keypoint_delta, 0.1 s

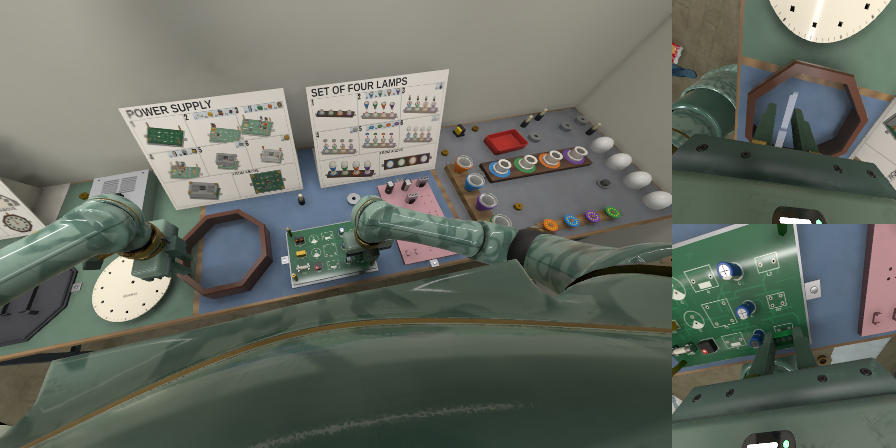R 75 590 207, 0 100 0, 98 0 21, 25. L -358 518 156, -1 100 -1, -21 1 98, 23. Base. Camera 628, 0 89 45, 100 0 0

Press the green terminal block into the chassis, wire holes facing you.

R500509500511501503489501498 B500500500
